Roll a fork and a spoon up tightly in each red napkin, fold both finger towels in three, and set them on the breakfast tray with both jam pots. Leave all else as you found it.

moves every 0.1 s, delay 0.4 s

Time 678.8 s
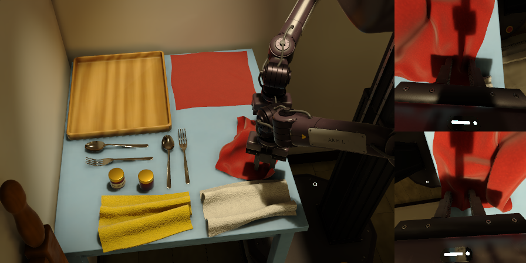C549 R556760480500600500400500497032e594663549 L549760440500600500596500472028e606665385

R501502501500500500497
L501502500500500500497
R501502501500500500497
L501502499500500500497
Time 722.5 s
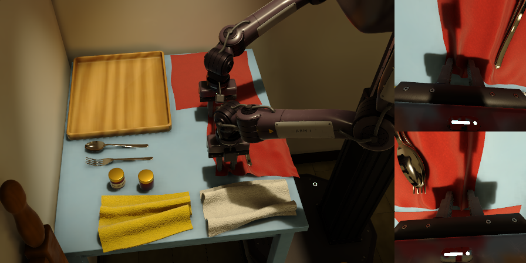C549 R516760494500600500401500489027e586668535 L521760441500600500599500512027e594669402

L502502499500500500497
R501502500500500500497
L501502499500500499497
R502502500500500500497
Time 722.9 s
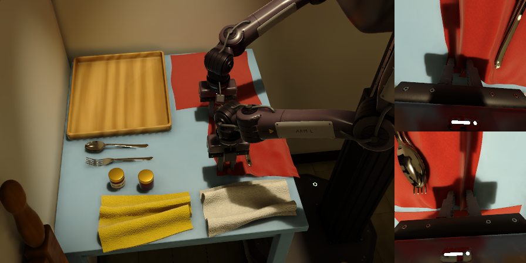C549 R516760494500600500401500489019e586668535 L521760441499600500599501512022e594669402

L502502499500500500497
R502502500500500500497
L502502499500500500497
R502502500500500500497
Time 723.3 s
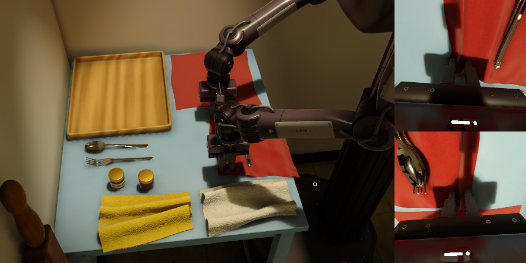C549 R516760494500600500401500489013e586668535 L521760441500600500599500511016e594669402

L502502499500500500497
R502502500500500500497
L502502499500500500497
hold
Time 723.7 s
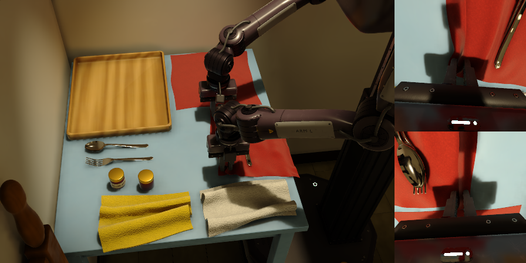C549 R516760494500600500401500489006e586668535 L521760441500600500599500511012e594669402

L501502499500500499497
hold
R502502500500500499506 L502502499500500500500
L502502499500500500506
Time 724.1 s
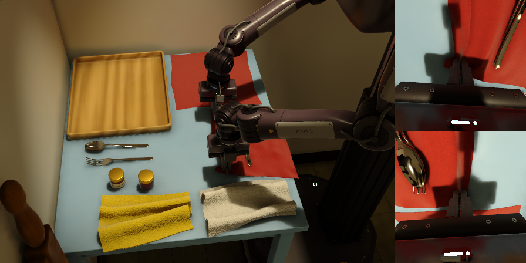C549 R516760494499600500401499489002e586668535 L521760441499600500599501512002e594669402

hold
hold
hold
hold
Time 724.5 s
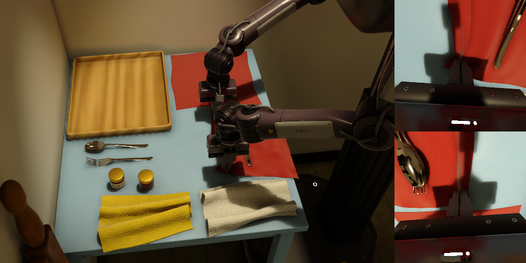C549 R516760494500600500401500489002e586668535 L521760441500600500599500512002e594669402

hold
hold
R503498501500500501500 L503498498500500501500
R505493501499500503500 L505494498499500503500
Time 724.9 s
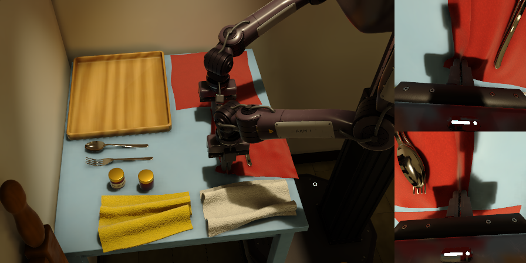C549 R516760494500600500401500489002e586668535 L521760441500600500599500512002e594669402

R506488500499500506500 L507489499499500506500
R509485500499500509500e517494520 L510485500499500509500
R511485500499500513500e517490529 L512485499498500512500
R512486499499500515500 L513487499498500514500
R513490499498499516500 L514491500499500516500
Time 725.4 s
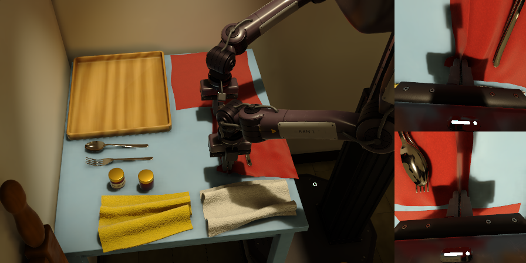C549 R517758494497600499401497489002e588668537 L522758440497600500599503512002e596669401

R513494499498499516500 L515495500499500516500
R513497500498500516500 L515498500498500516500
R513498501498500515500 L515499500498500515500
R511498501498500513500 L513499500498500513500
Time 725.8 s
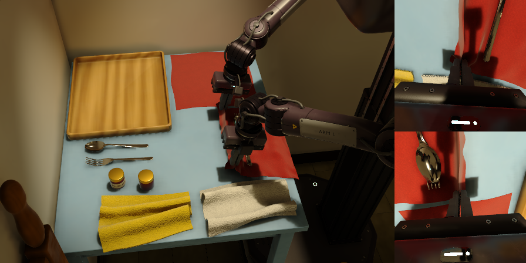C549 R521753494481598498403480489002e595663549 L527753440481598497597519511002e602667388

R509498501499500510500 L510499499499500510500
R505499501 L505499498499500506500
R502500500500501502500 L502500499
hold
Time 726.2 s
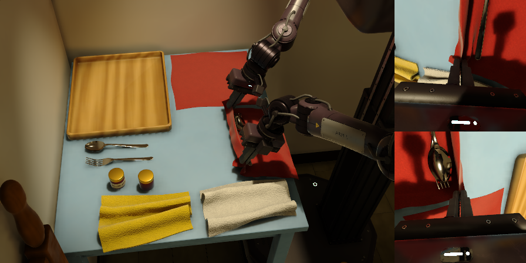C549 R527751494456590494411456489002e595657561 L534751441457590495589544510002e599662376

hold
hold
R504500500 L504500500500500501500
R507500500500500502500 L507501500500500503500
